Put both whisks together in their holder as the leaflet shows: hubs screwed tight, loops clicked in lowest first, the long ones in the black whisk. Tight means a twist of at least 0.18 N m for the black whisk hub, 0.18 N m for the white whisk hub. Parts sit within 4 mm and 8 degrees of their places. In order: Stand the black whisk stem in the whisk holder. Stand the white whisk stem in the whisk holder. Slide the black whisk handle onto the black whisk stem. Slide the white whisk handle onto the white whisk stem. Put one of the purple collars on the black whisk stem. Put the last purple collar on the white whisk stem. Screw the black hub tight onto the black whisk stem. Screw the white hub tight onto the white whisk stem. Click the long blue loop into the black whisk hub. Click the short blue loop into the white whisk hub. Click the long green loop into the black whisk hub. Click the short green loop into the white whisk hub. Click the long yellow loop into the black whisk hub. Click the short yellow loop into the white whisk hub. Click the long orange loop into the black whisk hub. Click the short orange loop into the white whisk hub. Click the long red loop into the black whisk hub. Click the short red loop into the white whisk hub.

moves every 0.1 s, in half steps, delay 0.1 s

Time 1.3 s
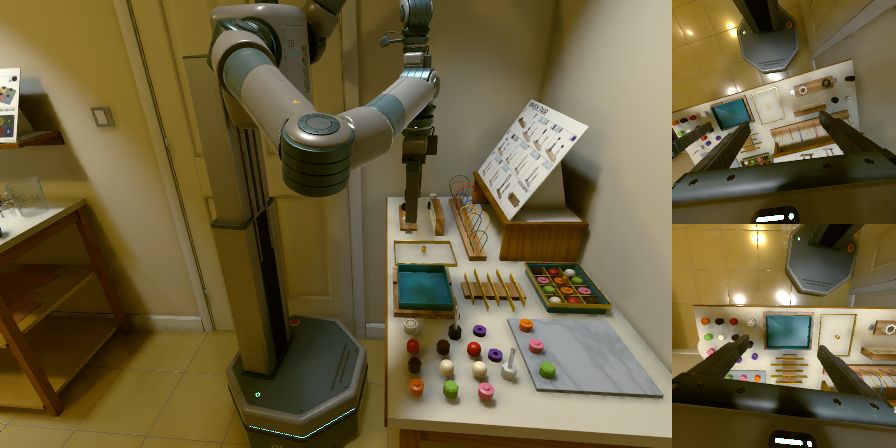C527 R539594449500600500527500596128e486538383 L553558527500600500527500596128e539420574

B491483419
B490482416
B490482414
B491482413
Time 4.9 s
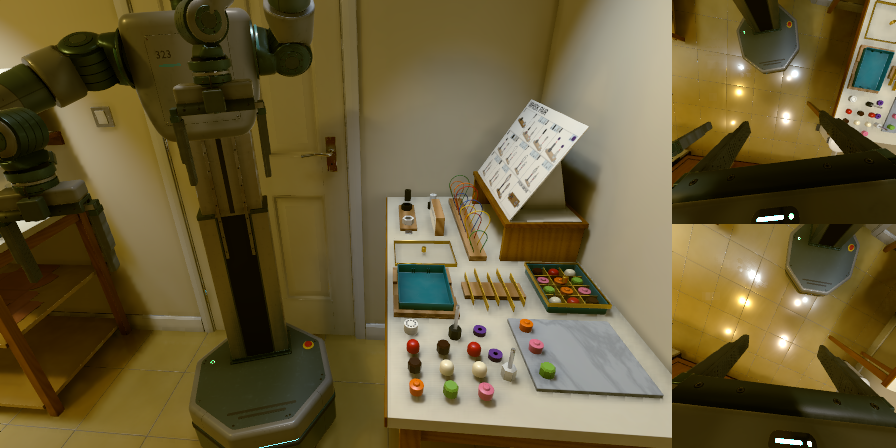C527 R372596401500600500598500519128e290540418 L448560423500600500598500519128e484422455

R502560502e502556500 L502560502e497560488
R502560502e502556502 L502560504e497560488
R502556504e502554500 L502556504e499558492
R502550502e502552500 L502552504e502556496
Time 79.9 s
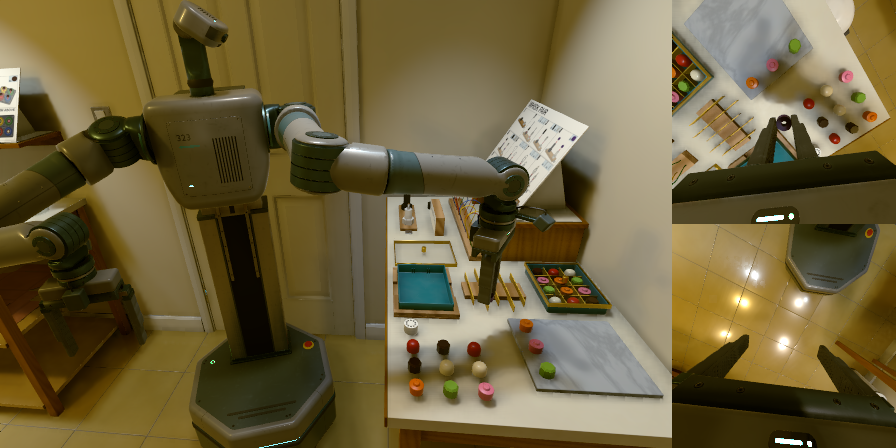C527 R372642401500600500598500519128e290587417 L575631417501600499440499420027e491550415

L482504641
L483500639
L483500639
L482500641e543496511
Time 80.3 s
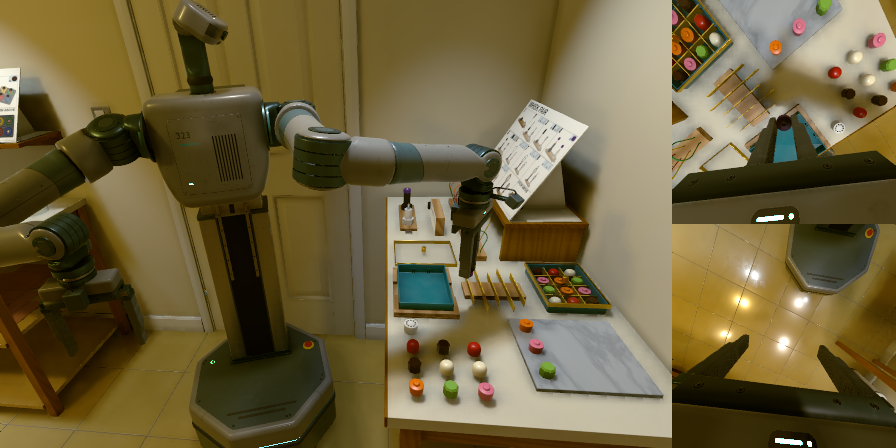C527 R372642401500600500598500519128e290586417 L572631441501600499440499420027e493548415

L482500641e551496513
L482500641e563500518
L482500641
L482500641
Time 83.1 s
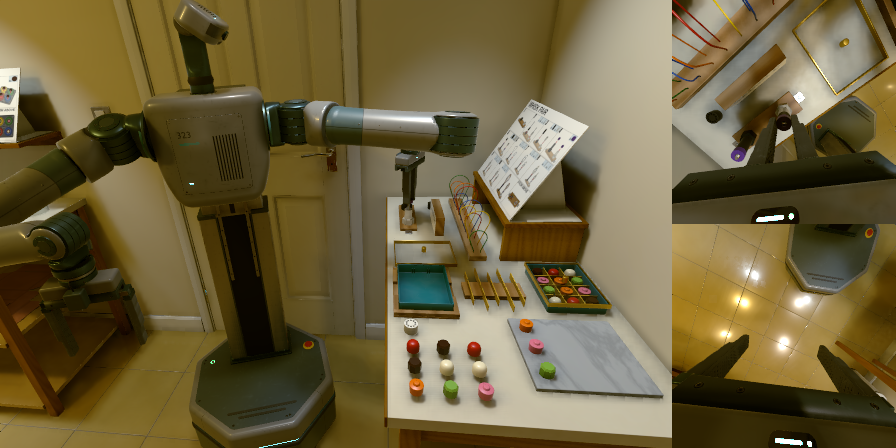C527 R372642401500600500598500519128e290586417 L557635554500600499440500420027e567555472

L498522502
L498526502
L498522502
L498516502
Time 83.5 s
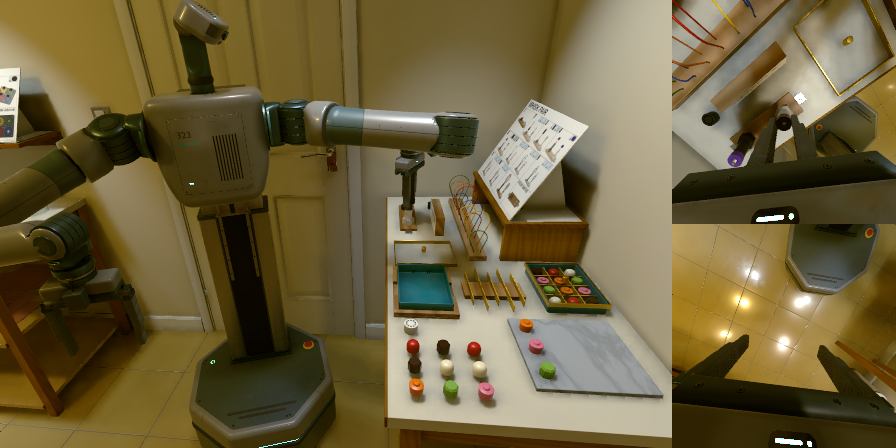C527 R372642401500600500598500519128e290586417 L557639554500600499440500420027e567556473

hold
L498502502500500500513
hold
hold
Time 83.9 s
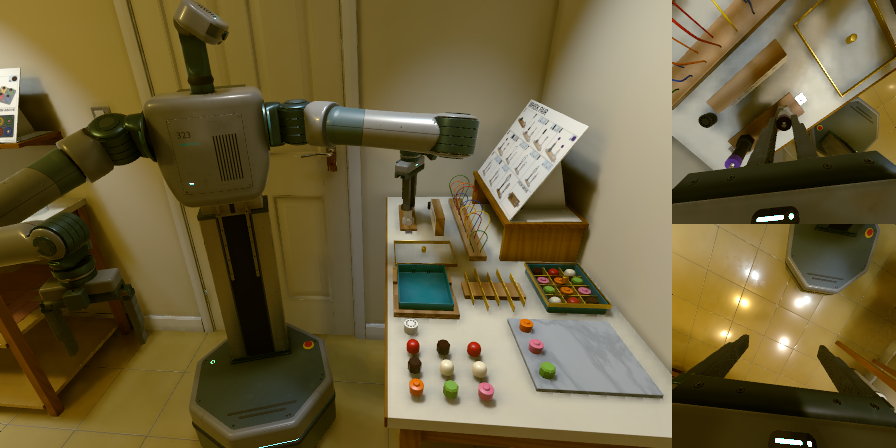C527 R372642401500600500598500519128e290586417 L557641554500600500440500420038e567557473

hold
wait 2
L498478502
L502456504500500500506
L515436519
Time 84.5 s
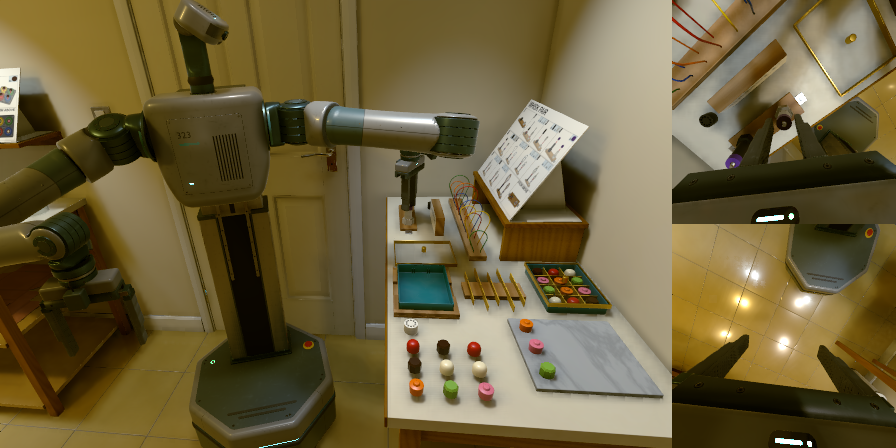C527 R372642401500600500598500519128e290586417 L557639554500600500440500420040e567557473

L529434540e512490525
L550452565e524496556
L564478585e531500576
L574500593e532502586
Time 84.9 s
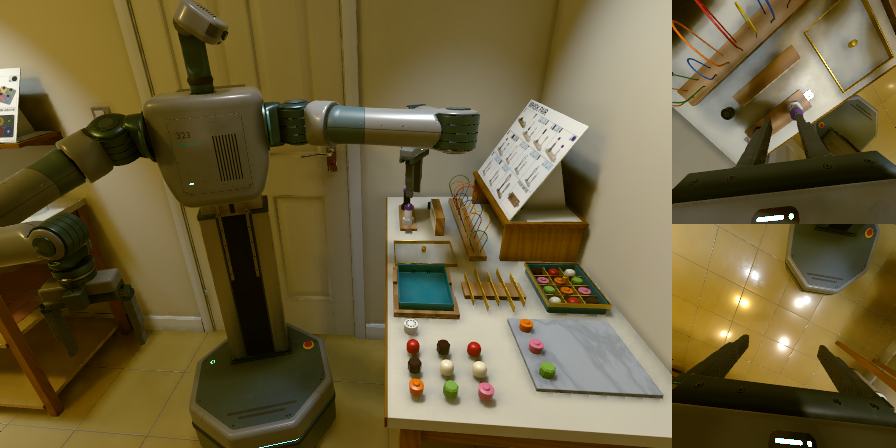C527 R372642401500600500598500519128e290586417 L563629562500600500440500420046e569555477

L576508595e528506588
L578512595
L576516593
L568536585
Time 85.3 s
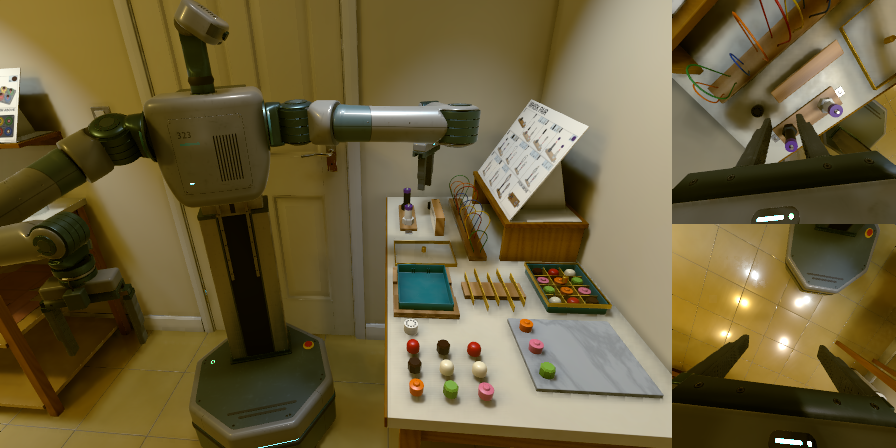C527 R372642401500600500598500519128e290586417 L577631578499600499440499420046e575555493

L557552572
L537564547
L516560523
L504540506
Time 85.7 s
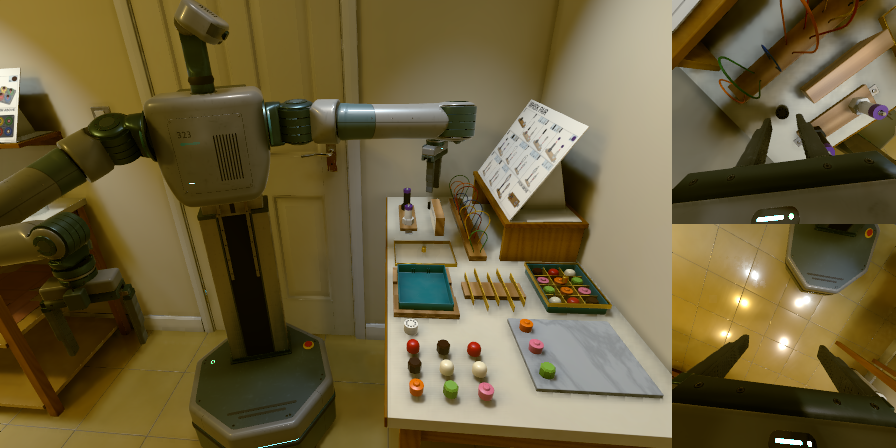C527 R372642401500600500598500519128e290586417 L586640589499600499440498420046e577556507

hold
L498504500
hold
hold
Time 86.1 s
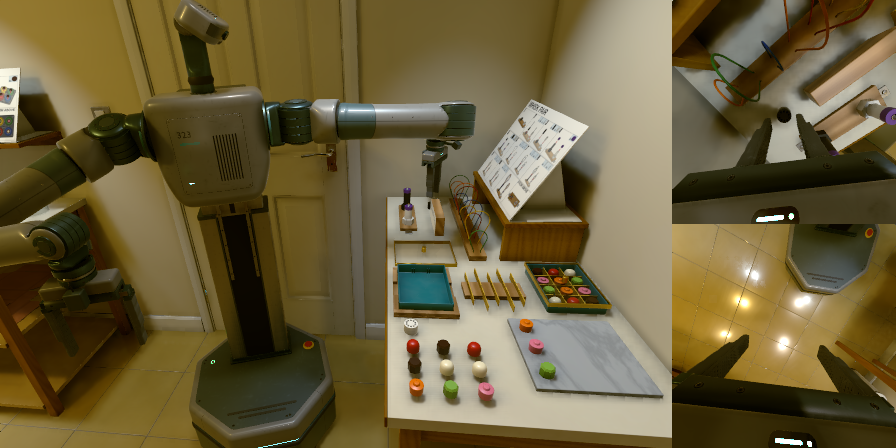C527 R372642401500600500598500519128e290586417 L586644589500600500440500420046e578556508

hold
hold
L498522502
L498544502
L498562502
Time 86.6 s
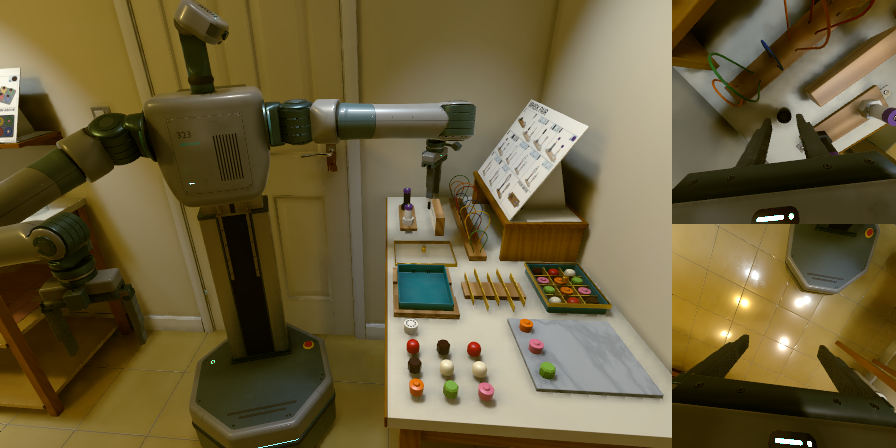C527 R372642401500600500598500519128e290586417 L586646589500600500440500420046e578556508

L498560502
L498546502
L498530500
L498514500
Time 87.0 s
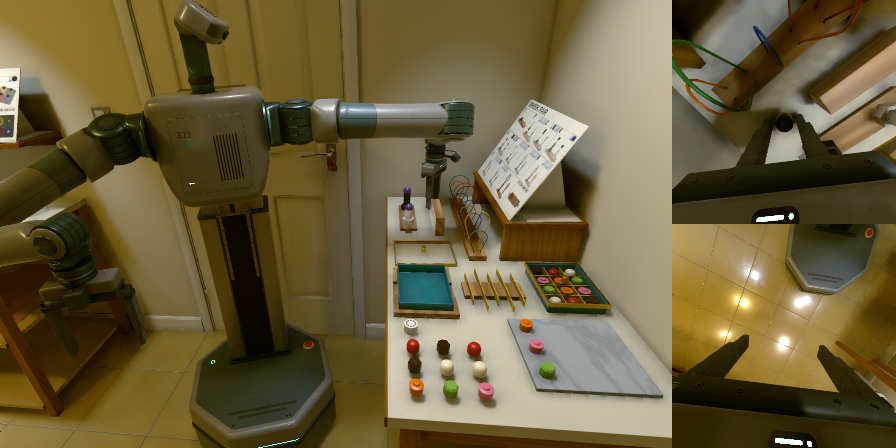C527 R372642401500600500598500519128e290586417 L586656589500600499440499420046e578557512

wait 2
L498498502
hold
L498498502500500500460
L498498502500500500460
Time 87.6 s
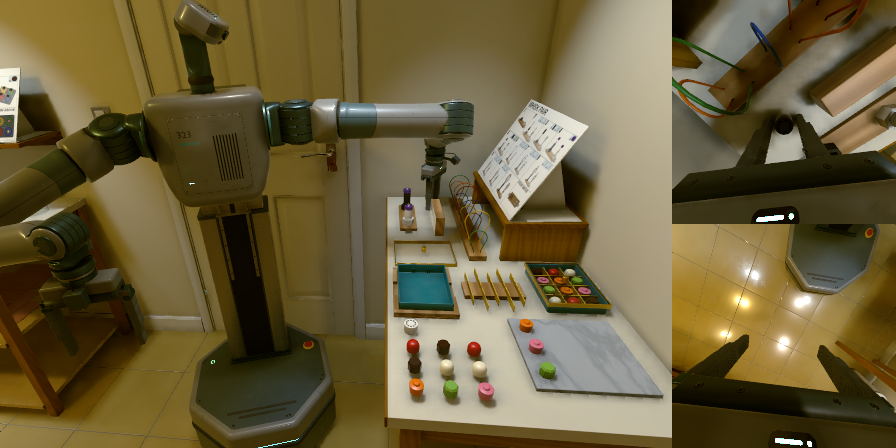C527 R372642401500600500598500519128e290586417 L586657589500600500440500420046e578557512

L498498502500500500466
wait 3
L498476502
L498450502
L498414502
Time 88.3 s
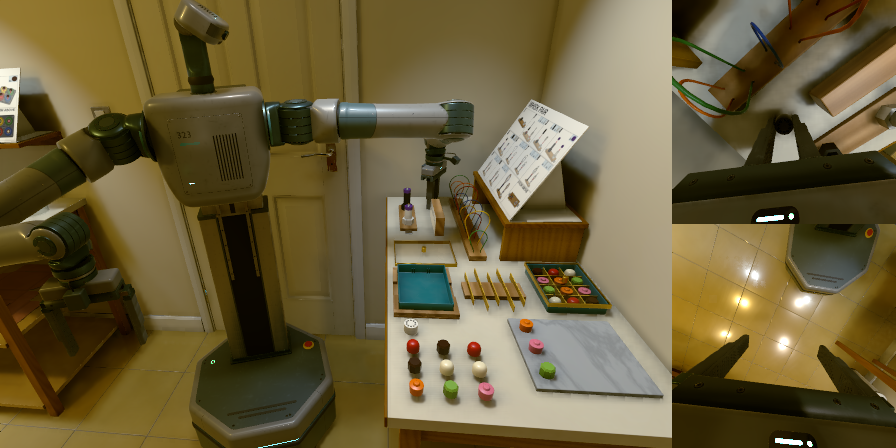C527 R372642401500600500598500519128e290586417 L586657589500600500440500420031e578557512

L494390500
L480382497500494500500
L462392493498484500500
L437420490498472500500
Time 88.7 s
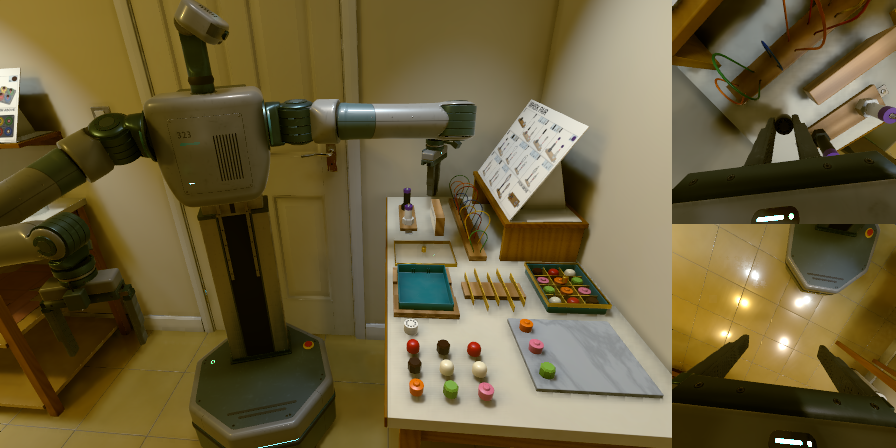C527 R372642401500600500598500519128e290586417 L586640589500600500441500419031e577556507

L417446486498462500500
L405468484498456500500e497502484
L405478482498456502500e497508484
L417484486500462502500e499504492
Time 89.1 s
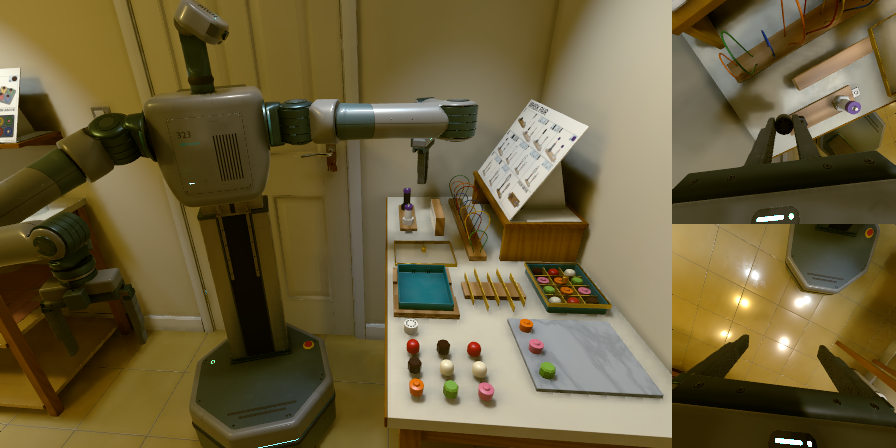C527 R372642401500600500598500519128e290586417 L573629587501600500458500409031e577555503

L435488490500472502500e498500494
L460494493498484502500
hold
L494498502
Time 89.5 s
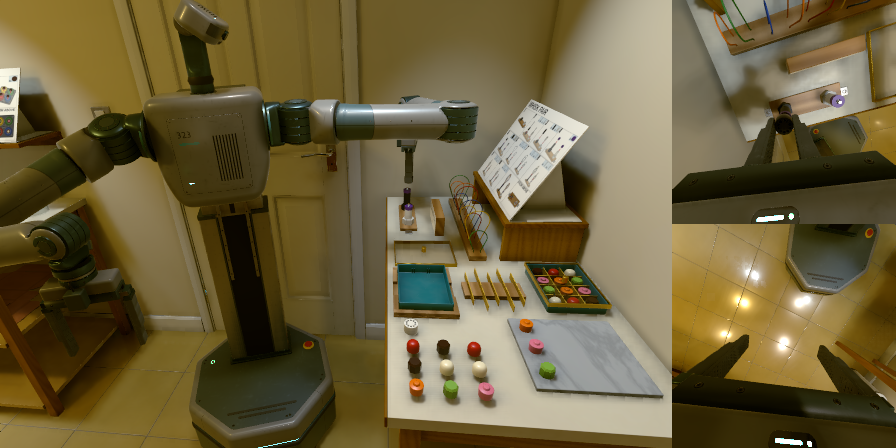C527 R372642401500600500598500519128e290586417 L562626584501600500476500403031e577555502

hold
hold
L498510502502500498500
L498522502
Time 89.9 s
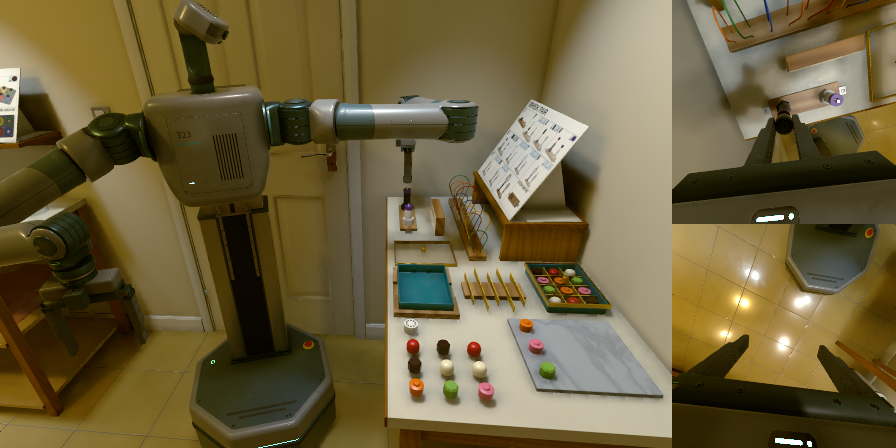C527 R372642401500600500598500519128e290586417 L561626584500600499477499403031e577555502

L498526500
L498522502
L498518502
L498516502
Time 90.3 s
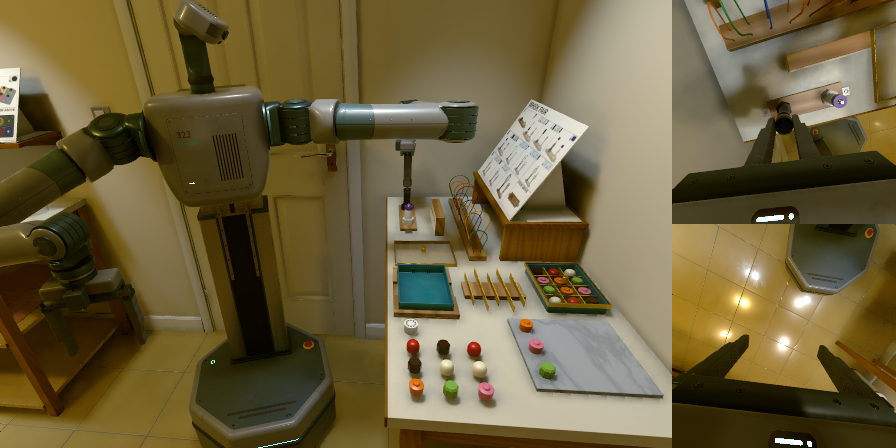C527 R372642401500600500598500519128e290586417 L561630584500600500477500403031e577555502

hold
L498504502
hold
hold
L498500502500528500500
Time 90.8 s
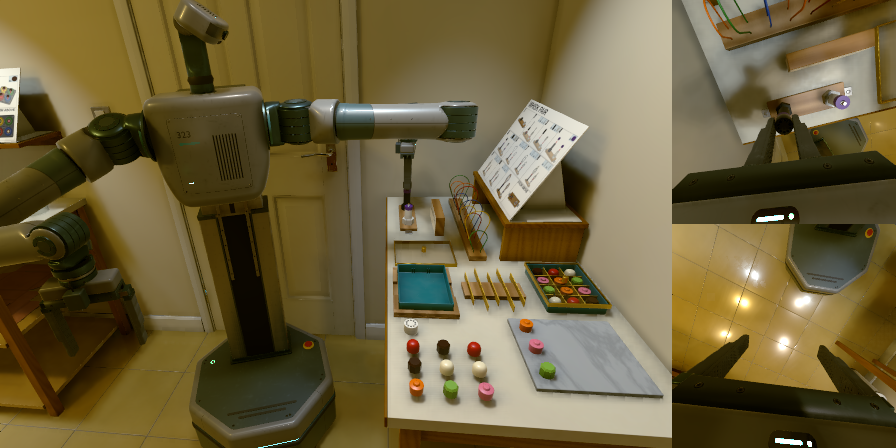C527 R372642401500600500598500519128e290586417 L561633584501600500477500403031e577555503

L498500502500562500500
L498500502502596500500
L498500502502614500500
L498500502502624500500e498508494
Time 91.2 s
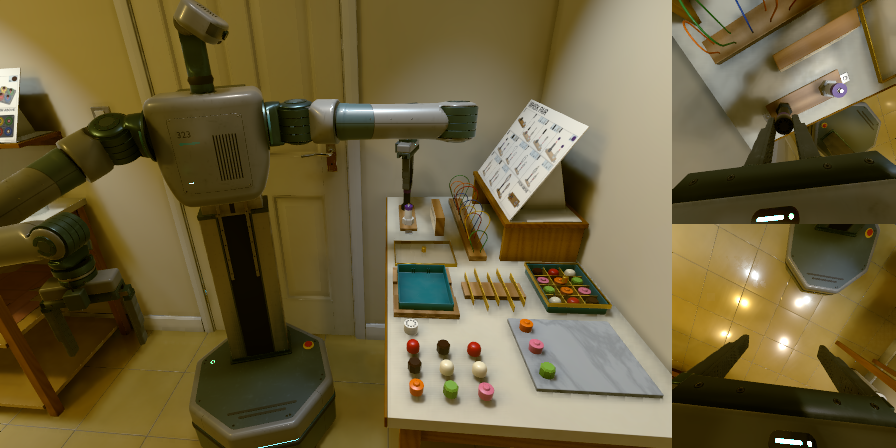C527 R372642401500600500598500519128e290586417 L561633584500600500450500414031e577555503

L498500502500628500500
L498500502500628500500
L498500502500628500500
L498500502502628500500e499508492
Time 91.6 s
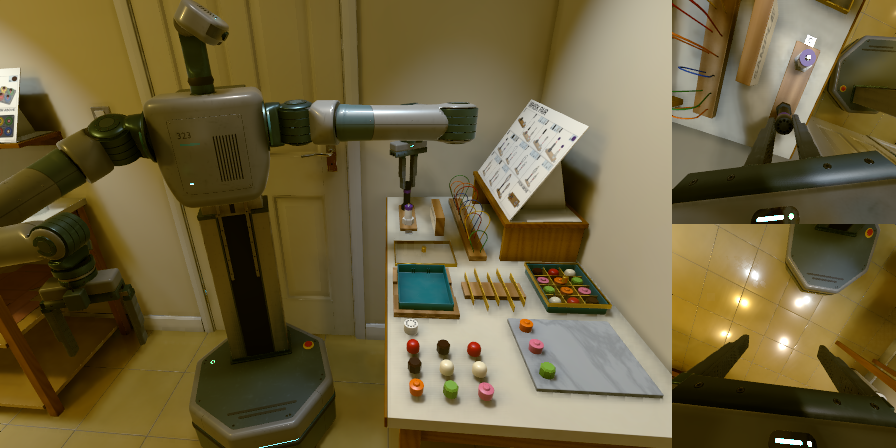C527 R372642401500600500598500519128e290587417 L561633584500600500404500471031e577556502

L498500502502628500500
L498500502502628500500
L498500502500628500500
L498500504500628500500e498512498
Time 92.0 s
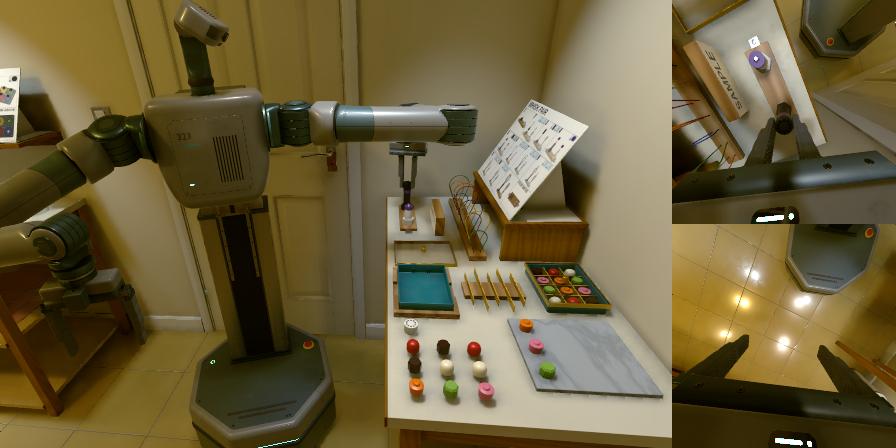C527 R372642401500600500598500519128e290587417 L561633584500600500411500546031e577557502

L498500504500628500500
L498500504502626500500
L498500502502626500500
L498500502502628500500
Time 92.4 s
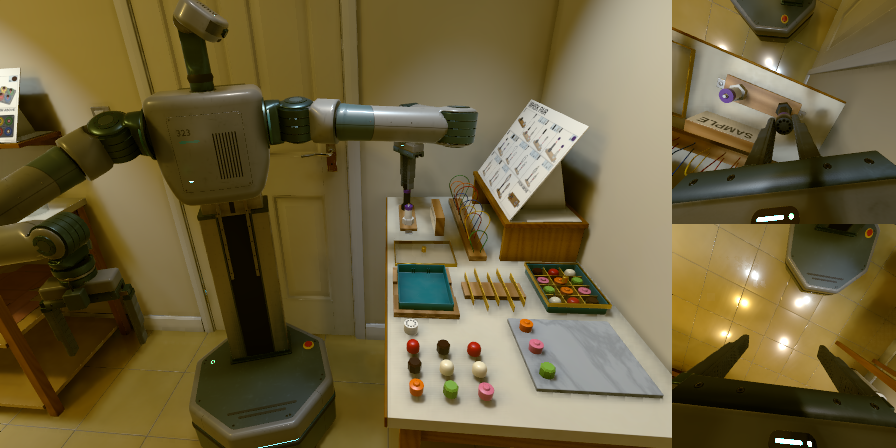C527 R372642401500600500598500519128e290586418 L561633584500600500468500595031e577558502

L498500502502628500500
L500500502500628500500
L500500502500624500500
L498500502500604500500
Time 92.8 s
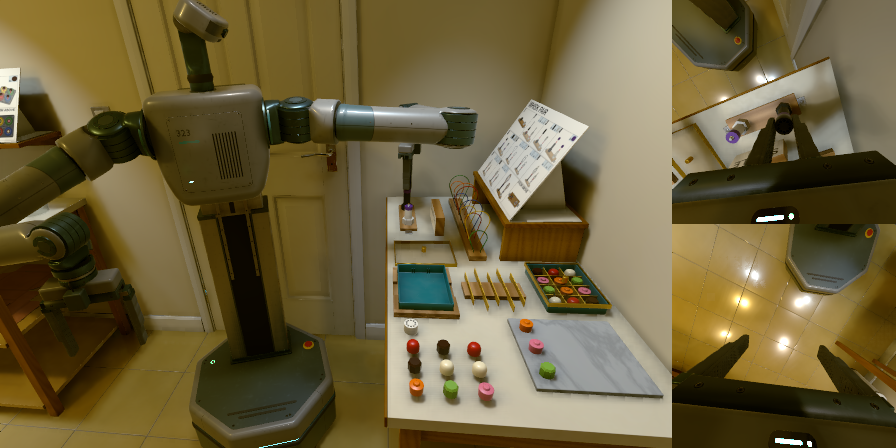C527 R372642401500600500598500519128e290586418 L561633584500600500543499590031e576559502

L498500502502578500500
L498500502502546500500
L498500502500522500511
L498500502500506500500
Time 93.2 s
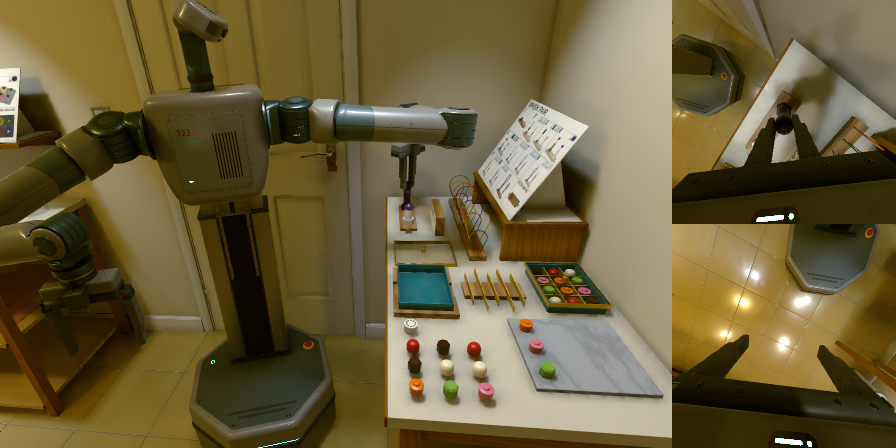C527 R372642401500600500598500519128e290586418 L561633584500600501582499557031e576559502

L498498502
hold
L498496502500494500500
L498498502500468500500e500504496
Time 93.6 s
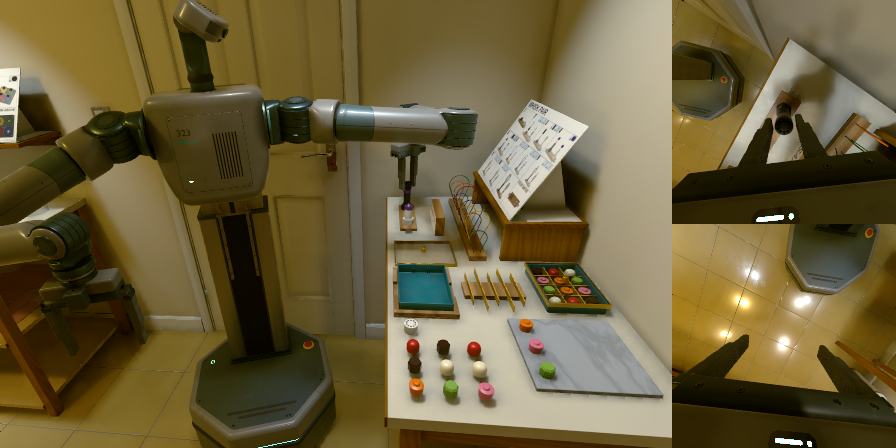C527 R372642401500600500598500519128e290586418 L561633584500600501584499554042e576559502

L498498502500436500500
L498498502500402500500
L498496502500382498500
L498498502500370498500
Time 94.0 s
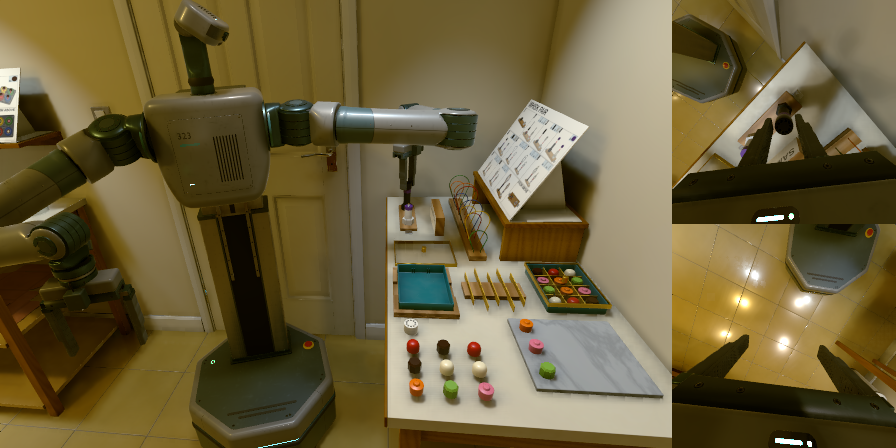C527 R372642401500600500598500519128e290587417 L561633584500600501563499578042e576559502

L498500502500368498500e498500498
L498498500498366500500
L498498500498366500500
L498500500498366500500
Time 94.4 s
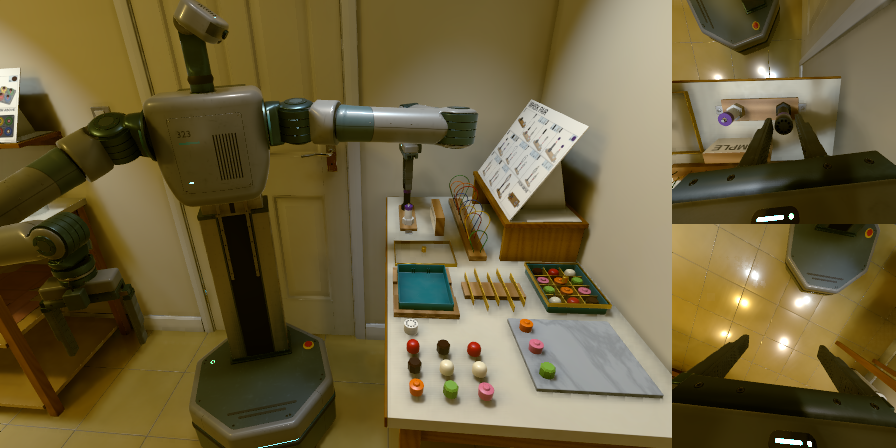C527 R372641401500600500598500519128e290586418 L561633584500600501490499599042e576559502

L498498502500366498500
L498498502500366498500e500500500
L498498502500366500500
L498498502500366500500
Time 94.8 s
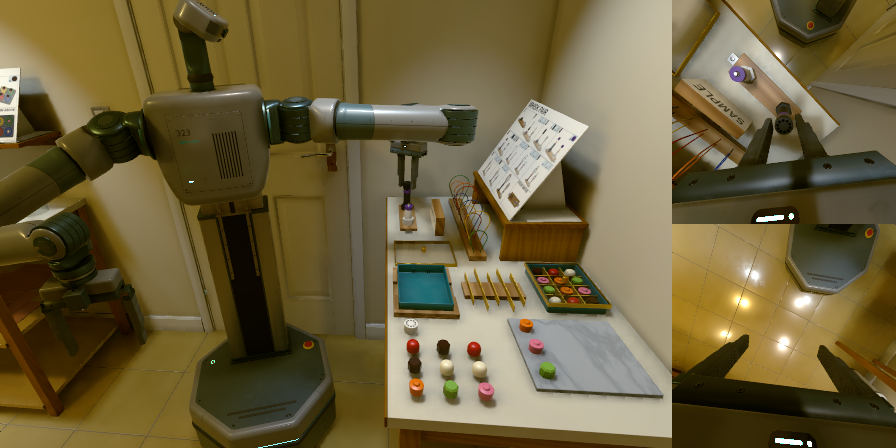C527 R372642401500600500598500519128e290586418 L561633584500600501421500561042e577557502

L500498502500366500500
L498500500500366498500
L498498502498366498500
L498498502498366498500e500500502
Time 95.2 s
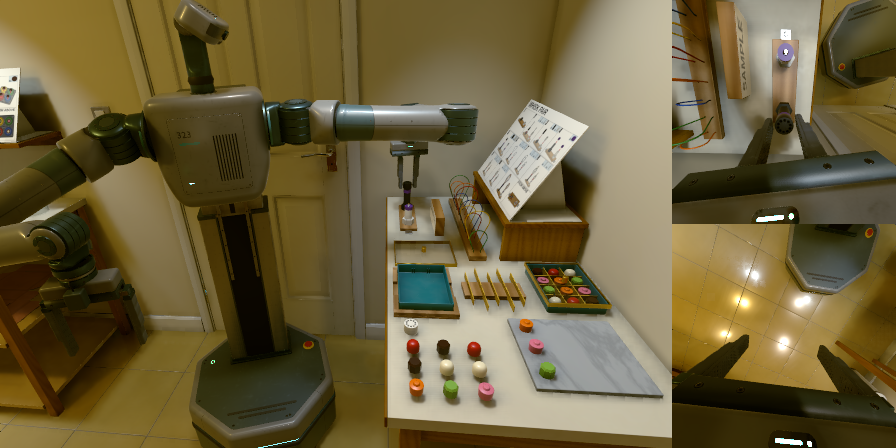C527 R372642401500600500598500519128e290586417 L561633584500600501401500485042e577556502

L498498502498366498500
L498498502500366500500
L498498502500366500500
L498498502500366500500
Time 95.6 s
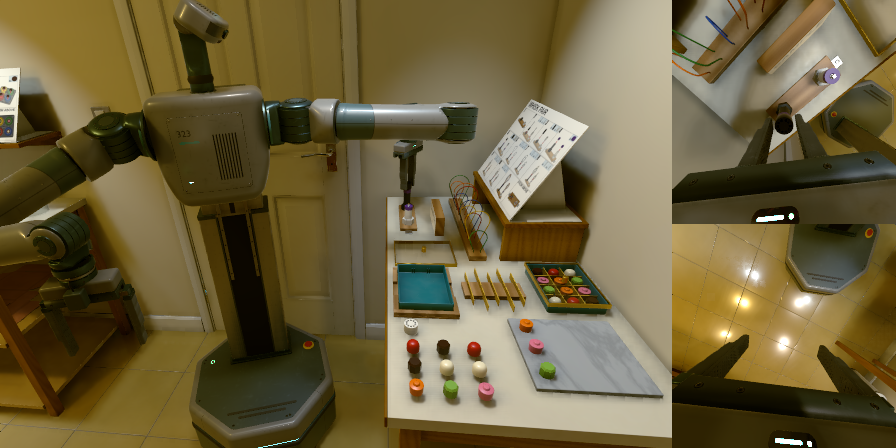C527 R372642401500600500598500519128e290586418 L561633584500600500443500418042e577556502

L498498502500366498500
L498498502500366498500e500496498
L498498502500366500500
L498498502500366500500
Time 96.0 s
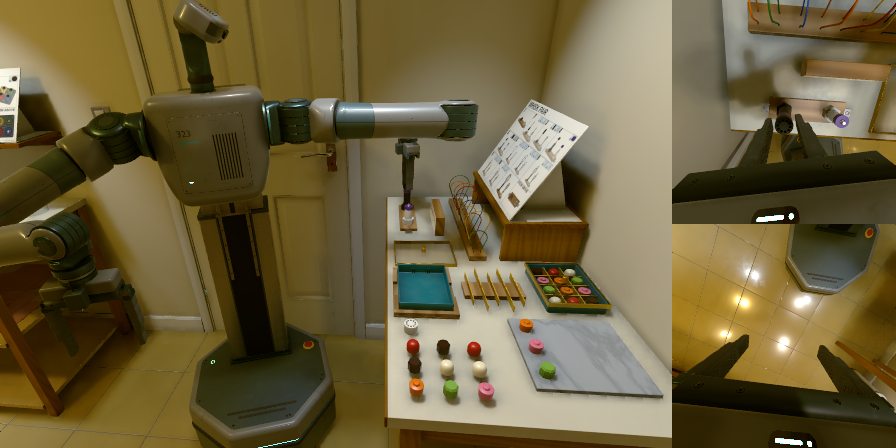C527 R372642401500600500598500519128e290586418 L561633584501600500520500402042e577554503

L498498502500366500500
L498498504500366498500e502498498
L498500502500370498500
L498498502500392500500
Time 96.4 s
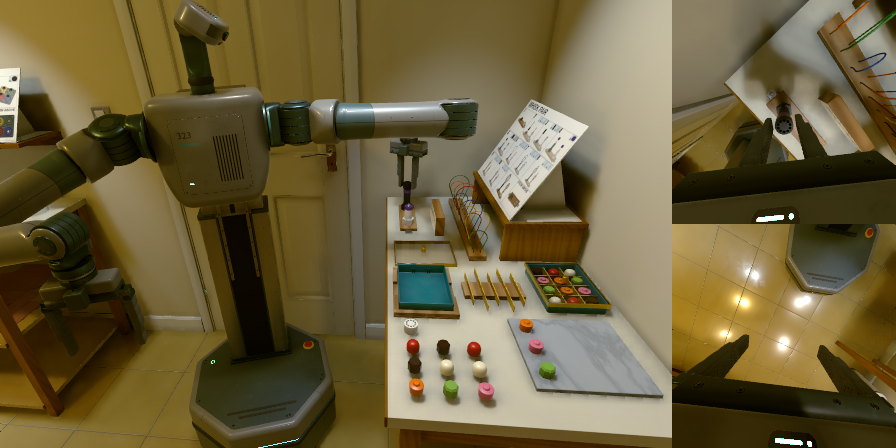C527 R372642401500600500598500519128e290587417 L561633584500600500585500447042e577553503

L498498502500418500500
L498498502500454500500
L498498502500478500500
hold
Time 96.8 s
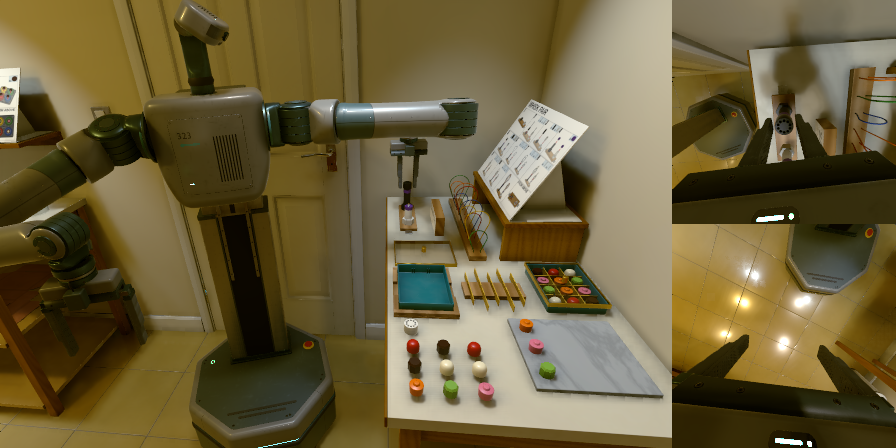C527 R372642401500600500598500519128e290587417 L561633585500600501600500499042e577553503

hold
hold
L498500502500502498460
L498500502500500498460
